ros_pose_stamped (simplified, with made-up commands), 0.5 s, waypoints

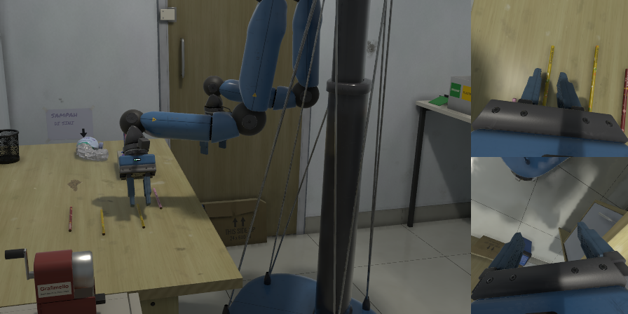R 363 -139 41, 0 0 -100, 32 95 0, 94. L 352 443 46, -31 48 -82, 84 55 0, 30. Base. Camera -309 1665 576, 30 -91 -28, -95 -31 1
right_pose: {position: {x: 0.3628, y: -0.1390, z: 0.0409}, orientation: {x: 0.160, y: 0.987, z: -0.001, w: 0.001}}
right_gripper: {position: 0.0940}
left_pose: {position: {x: 0.3525, y: 0.4427, z: 0.0457}, orientation: {x: -0.455, y: -0.839, z: -0.141, w: 0.264}}
left_gripper: {position: 0.0303}
base: {forward: 0.0000, left: 0.0000, turn_left: 0.000}

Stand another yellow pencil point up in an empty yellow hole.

left_pose: {position: {x: 0.3524, y: 0.4428, z: 0.0204}, orientation: {x: -0.450, y: -0.842, z: -0.144, w: 0.260}}
base: {forward: 0.0001, left: 0.0000, turn_left: 0.000}
